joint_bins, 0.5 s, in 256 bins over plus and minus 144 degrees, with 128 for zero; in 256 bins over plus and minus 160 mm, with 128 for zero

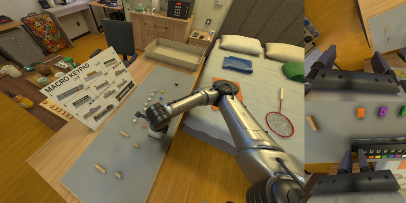R joints 74 42 -82 133 80 -96 49, 362 -141 66, 0 -1 -100, 65 -76 0, 20. L joints 159 74 -129 117 118 -108 41, 351 407 337, 0 0 -100, 0 -100 0, 94. Torso joints 281. Base. Head -30 54. Camera 223 -36 571, 51 -29 -81, -50 -87 0

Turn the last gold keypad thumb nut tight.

125 128 131 128 127 126 184 34 128 128 128 128 128 128 128 255 128 128 128 128 128 128
